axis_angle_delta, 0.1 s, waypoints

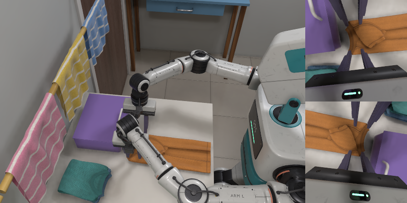R 575 -87 43, 0 17 -99, 100 -1 0, 38. L 582 31 44, 0 -17 -99, -100 0 0, 38. Base. Camera 430 636 1054, 8 -67 -74, -99 -12 0

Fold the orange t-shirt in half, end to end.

right position: 0.2 0.0 -1.4; rotation: 0.10 0.00 -0.99 0.4
left position: 0.0 0.0 -1.4; rotation: -0.13 0.01 0.99 0.4
base: 0.0 0.0 0.0
